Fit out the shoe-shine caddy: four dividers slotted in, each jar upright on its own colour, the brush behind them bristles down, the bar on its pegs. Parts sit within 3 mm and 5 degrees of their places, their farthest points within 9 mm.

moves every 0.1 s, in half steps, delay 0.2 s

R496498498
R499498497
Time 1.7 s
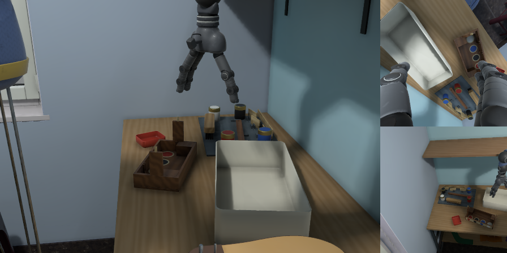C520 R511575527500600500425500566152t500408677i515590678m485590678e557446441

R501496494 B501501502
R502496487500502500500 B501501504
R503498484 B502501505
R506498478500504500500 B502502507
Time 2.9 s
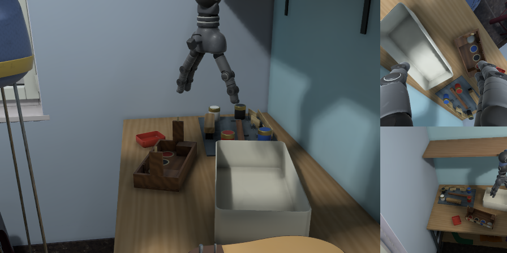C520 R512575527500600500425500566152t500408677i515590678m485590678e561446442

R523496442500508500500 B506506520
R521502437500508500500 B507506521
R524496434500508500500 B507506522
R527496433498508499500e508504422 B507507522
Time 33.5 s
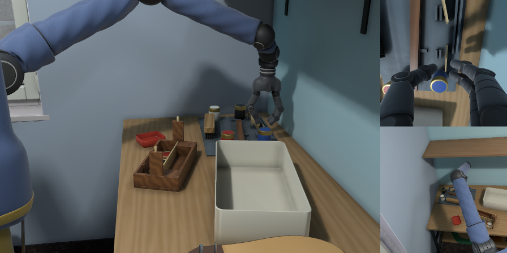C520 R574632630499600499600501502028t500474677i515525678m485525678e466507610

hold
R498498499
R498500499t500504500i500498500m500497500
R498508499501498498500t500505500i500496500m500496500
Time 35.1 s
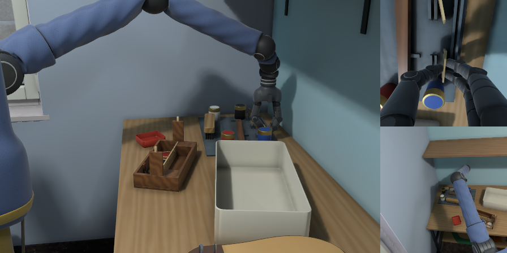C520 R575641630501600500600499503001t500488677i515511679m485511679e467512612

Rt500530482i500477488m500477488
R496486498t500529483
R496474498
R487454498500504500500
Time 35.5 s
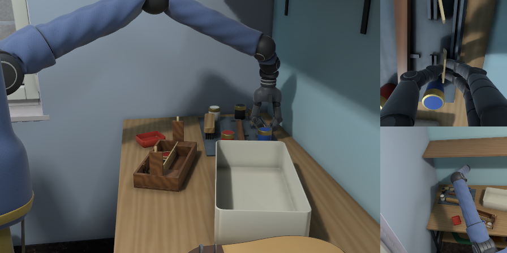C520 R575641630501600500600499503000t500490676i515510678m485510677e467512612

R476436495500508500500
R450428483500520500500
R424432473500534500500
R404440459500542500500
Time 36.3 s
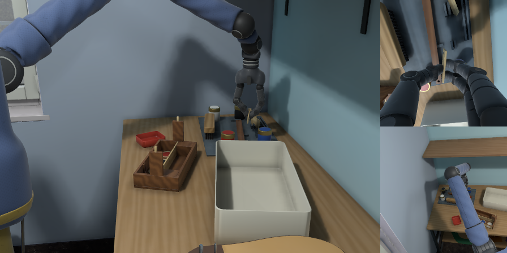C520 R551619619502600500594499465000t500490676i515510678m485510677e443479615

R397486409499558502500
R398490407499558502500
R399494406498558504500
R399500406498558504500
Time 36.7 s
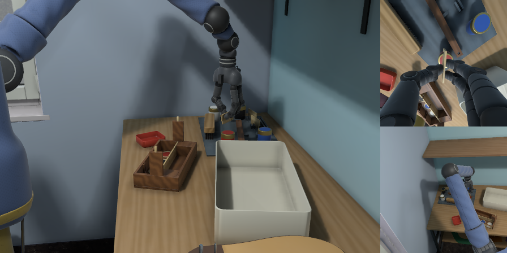C520 R528616601502600500570499428000t500490676i515510678m485510677e430464611

R399504406499558502500e470486508
R394508410499558502500e470496521
R393514418499558502500e478488505
R389520426499558502500
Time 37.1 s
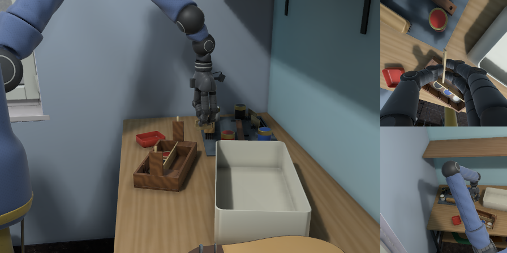C520 R505616581501600501533500406000t500490676i515510678m485510677e421457610

R385526435498556504500
R401532453498546504500e497514525
R424540473497534501500e506550567
R454540489497520501500e516562574
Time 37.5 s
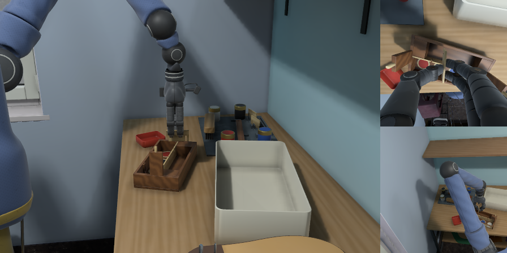C520 R481621567501600501491501400000t500490676i515510678m485510677e417454610

R479530497499508502500e522552552
R495516497e518532526
Re511516510
hold
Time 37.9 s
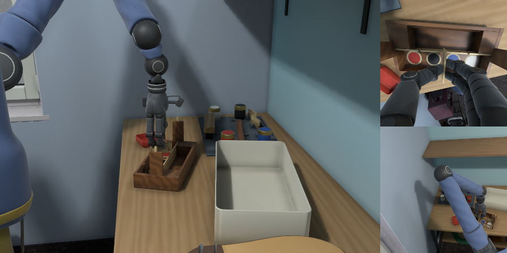C520 R473629565500600500479500402000t500490676i515510678m485510677e420464621

hold
hold
R499502502490498502500
R498504504483498503500
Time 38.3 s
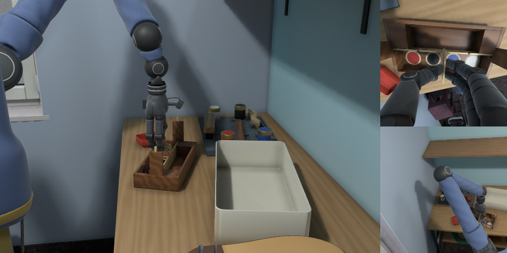C520 R473630565500600500479500402000t500490676i515510678m485510677e420465621

R497502505487498500500
R497502501494500499500
R499508497
R499516497
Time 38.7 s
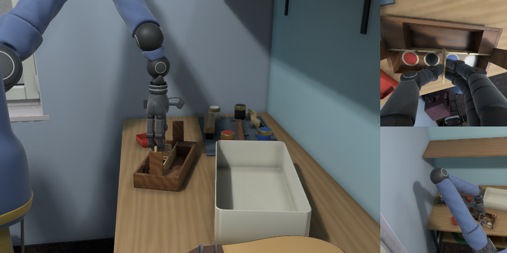C520 R473631566499600491480491402000t500490676i515510678m485510677e416467628

R499516497
R498512499
R498510499
R499510497
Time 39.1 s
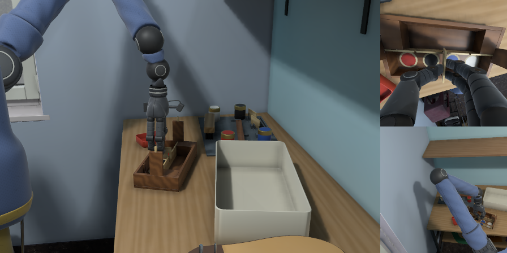C520 R473634566499600491480491403000t500490676i515510677m485510677e418469628

R499510497
R499508497
R499508497
R499506497
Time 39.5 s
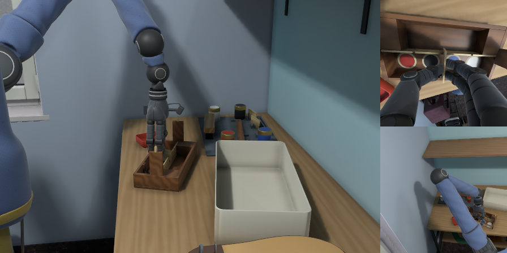C520 R472636566499600491480491403000t500490676i515510677m485510677e420471628

hold
R501500498
hold
hold
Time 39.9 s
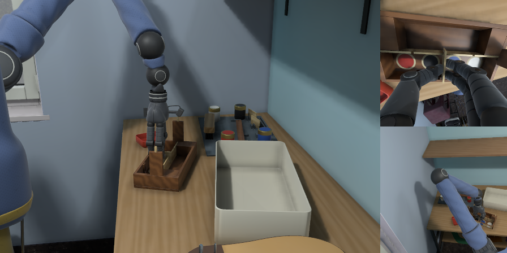C520 R473638566499600491480491403000t500490676i515510677m485510677e421471628

hold
hold
R498504499
R498510499
R499514497
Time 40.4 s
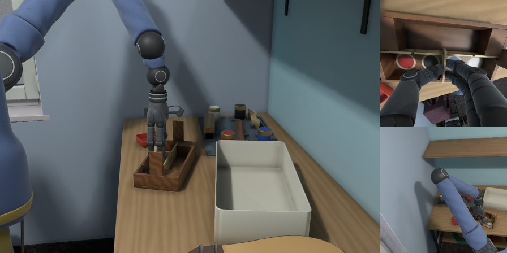C520 R472638566499600491480491403000t500490676i515510678m485510677e421472628

R499516497
R499514497
R499510497
hold
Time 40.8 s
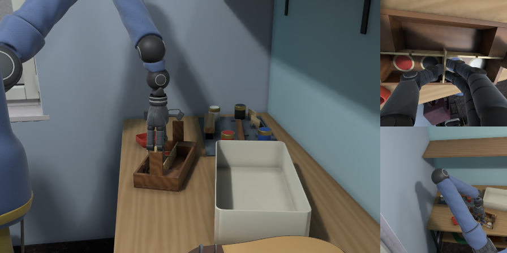C520 R472642566499600490480491403000t500490676i515510677m485510677e424474629

hold
Rt500515493i500488495m500488495
R498502499t500501500i500499500m500499500
R499500497t500499500i500501500m500501500
R499498497t500497500i500502500m500502500
R499486497t500497500i500503500m500503500
R501468498500498500500t500492500i500508500m500508500
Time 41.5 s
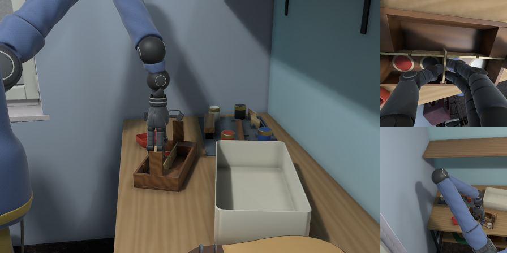C520 R473642566499600491480491403002t500488676i515512678m485512678e424474628

R506446501500496500500t500488500i500511500m500511500e469478501
R520434505500492500500e466476502
R553436519500478500500e477482498
R587444532501462503500e496496498
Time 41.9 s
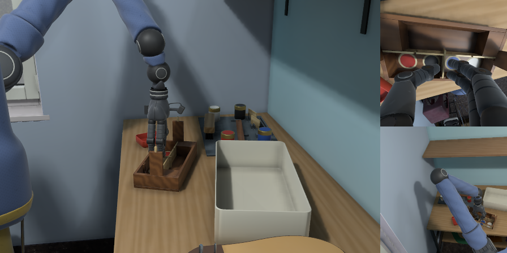C520 R475632566500600490483491402023t500477676i515522678m485522678e417468628

R606460543501454503500i500501500m500501500
R610474552500448500500
R610484561501446498500
R608490567503444499500
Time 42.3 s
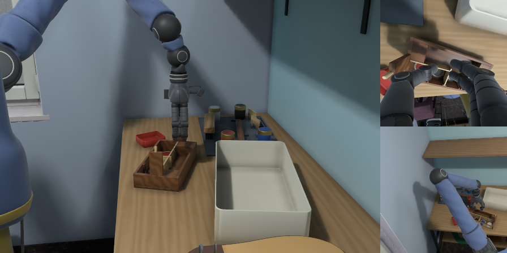C520 R496623576501600490516490402027t500475676i515524678m485524678e417469628

R604496571503444499500e544544510
R603500577501444498500
R598504582501444498500
R595506585503442499500
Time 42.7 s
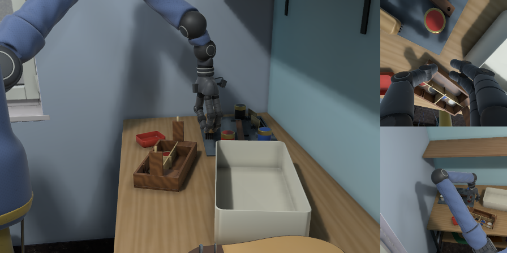C520 R520621592505600491555490417027t500475676i515524678m485524678e425476630

R591508587504442497500
R587512592504444497500
R581514596503444499500
R579516599503444499500
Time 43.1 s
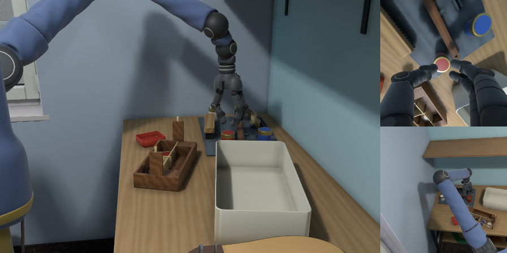C520 R541624611507600494585491448027t500475676i515524678m485524678e434486631

R576516602503444499500
R569518606504444497500
R563520610504444497500
R557520609504446497500
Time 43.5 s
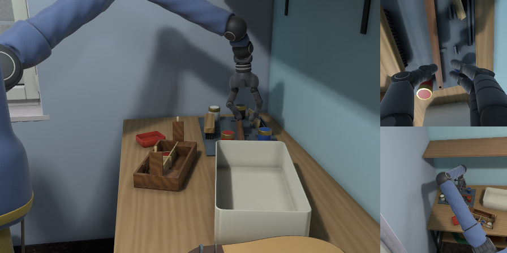C520 R558627634508600497599491488027t500475676i515524678m485524678e444499631

R547520602503452499500
R538518589503460499500
R524514562503474499500
R511510538504484497500
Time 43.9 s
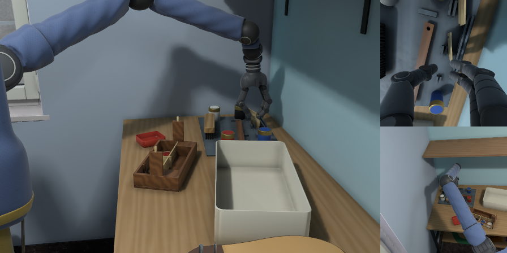C520 R569632656508600500597492524027t500475676i515524678m485524678e454513630

R501504516
R498498504503498499500
hold
hold
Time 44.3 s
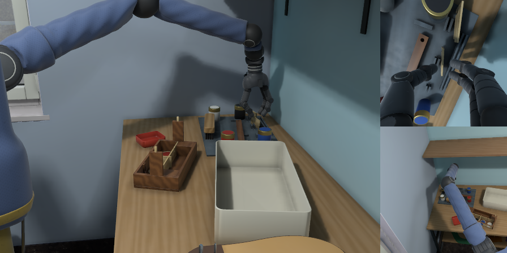C520 R570634662509600502595491531027t500475676i515524678m485524678e456517629

R499510497t500503500i500496500m500496500
R498520499t500504500i500495500m500495500
R498526499502500501500i500495500
R496524498t500504501i500495500m500495500
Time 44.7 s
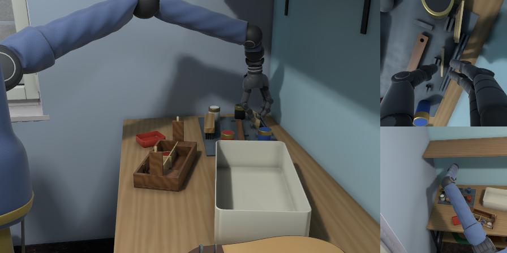C520 R571636662509600502595491531022t500477676i515522678m485521678e456518630

R496518498t500504501i500495500m500495500
R498508499t500504500i500495500m500495500
R499502497t500506500i500495500m500495500
R497498496t500506500i500495500m500495500
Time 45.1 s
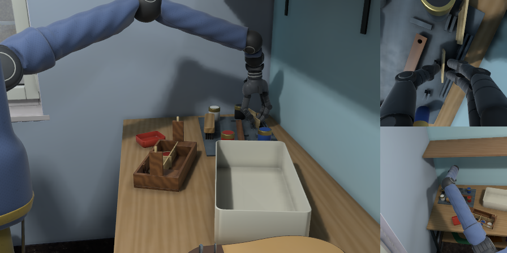C520 R571641662509600503595491531011t500482677i515516678m485516678e457521630

Rt500505500i500495500m500495500
Rt500505500i500495500m500495500
Rt500501500i500498500m500498500
Rt500512494i500492496m500492496
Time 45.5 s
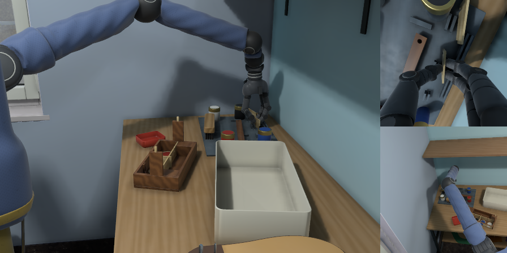C520 R570641662509600503595491531001t500487677i515511679m485511679e457521630

Rt500523487i500483491m500483491
Rt500530482i500477488m500477488
R499486497
R497472496
R487454494500504500500
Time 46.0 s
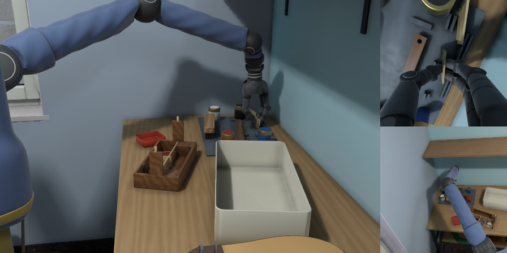C520 R570641662509600503595491531000t500489676i515510678m485510677e457521630

R475440484500510500500t500528484
R447434462500524500500
R420440440500538500500
R406452422499546502500
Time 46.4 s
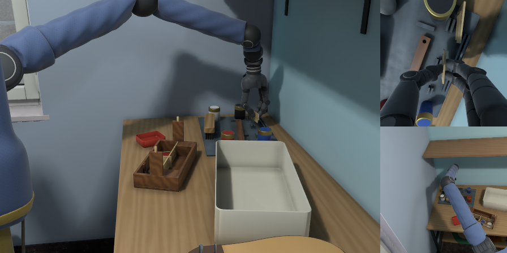C520 R567631660509600503596491526000t500490676i515510678m485510677e449509632

R407464407499550502500e433438519
R413478399497554501500e443448513
R414486395496554503500e454452505
R417490390498554504500e464458496
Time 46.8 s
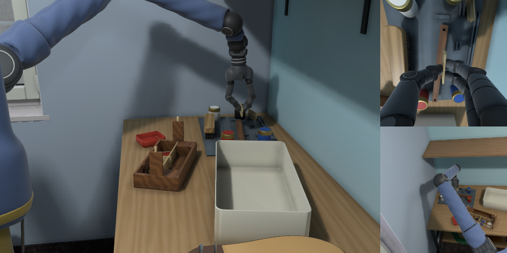C520 R547622642510599501599490491000t500490676i515510678m485510677e432491637

R421492387499554502500
R423494386497554501500
R424496384496554503500
R425500383498554504500
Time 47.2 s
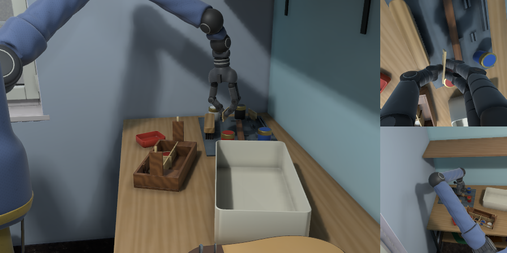C520 R529620620509600497587491453000t500490676i515510678m485510677e421480636

R427504384499554502500e497484488
R426504385499554502500
R425506387498554504500
R422508388496554503500
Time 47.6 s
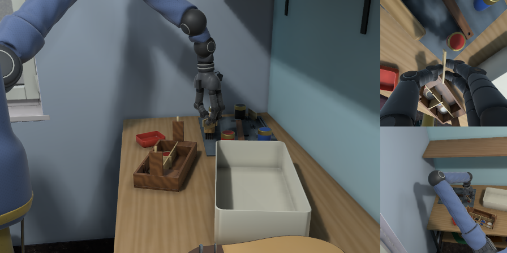C520 R513620595507600494562491422000t500490676i515510678m485510677e418473632

R421508387497554501500e510496487
R416510392497554501500e515498487
R412512396499552502500e520500485
R408514404499552502500
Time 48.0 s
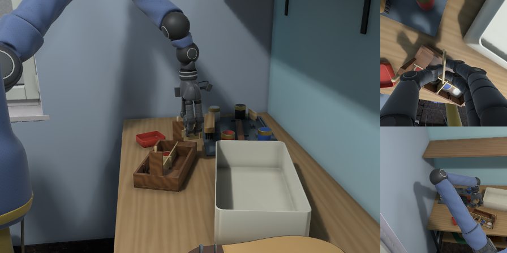C520 R495622571503600493526492404000t500490676i515510678m485510677e419470628

R409514413497550501500
R422514436497540501500
R440514458499528502500
R466514477499514502500
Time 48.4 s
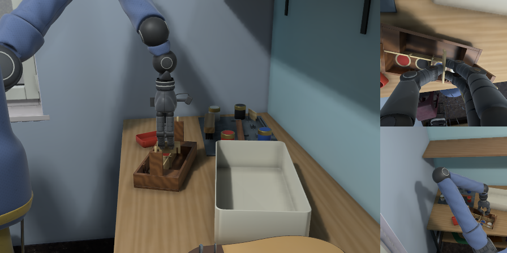C520 R475626552500600492488492401000t500490676i515510678m485510677e422469624

R486516491
hold
R501502498
hold
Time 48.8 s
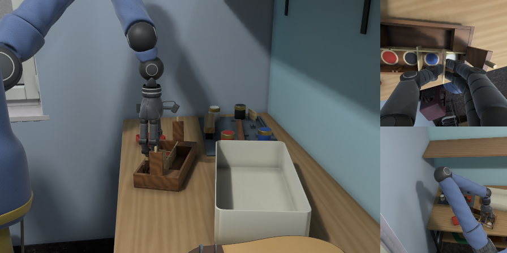C520 R469629548499600492479492403000t500490676i515510678m485510677e425470624

R499498497
hold
hold
R498504499497502501500
R497510501
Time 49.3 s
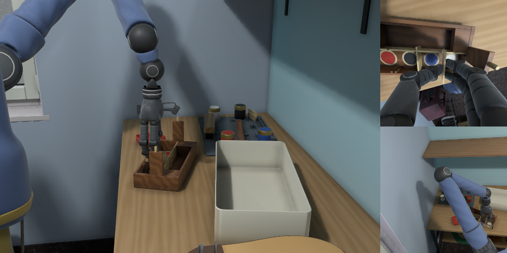C520 R469630548499600492479492402000t500490676i515510678m485510677e425470624

R497516501
R498518499
R498516499
R498512499
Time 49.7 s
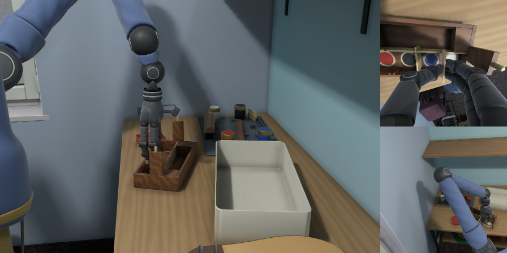C520 R469633549498600491479490403000t500490676i515510677m485510677e427472625

R499510497
R499512497
R499510497
R498508499
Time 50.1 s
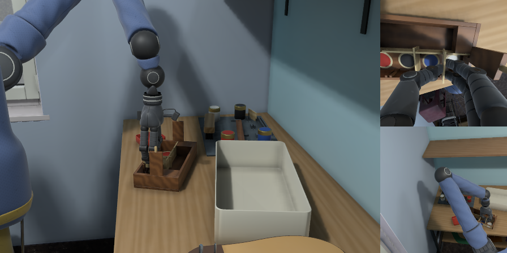C520 R469635549498600491479490403000t500490676i515509677m485510677e429474625

R498506499
R498506499
R499504497
hold
